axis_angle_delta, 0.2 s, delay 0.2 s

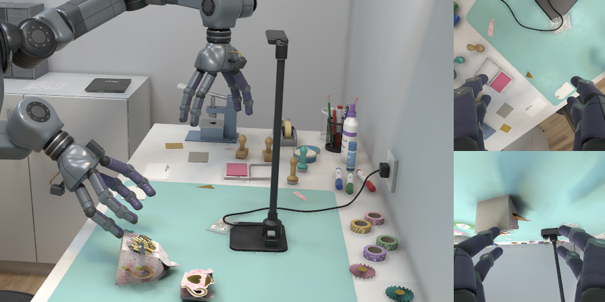R 630 184 103, 57 51 -65, -66 75 0, 110, tips 22 -64 176, 22 65 176, -22 65 176, -22 -65 176. L 462 539 212, 0 0 -100, 0 -100 0, 151, tips 22 88 176, 22 -88 176, -22 -88 176, -22 88 176. Camera 1617 -418 623, -72 62 -32, 65 76 3

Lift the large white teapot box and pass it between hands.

right position: 1.1 -5.1 0.0; rotation: -0.01 -0.01 1.00 7.5; gripper: 9.5; thumb: 0.0 0.7 0.1; index: 0.0 -0.7 0.1; middle: 0.0 -0.7 0.1; ring: 0.0 0.7 0.1
left position: 0.0 0.0 0.0
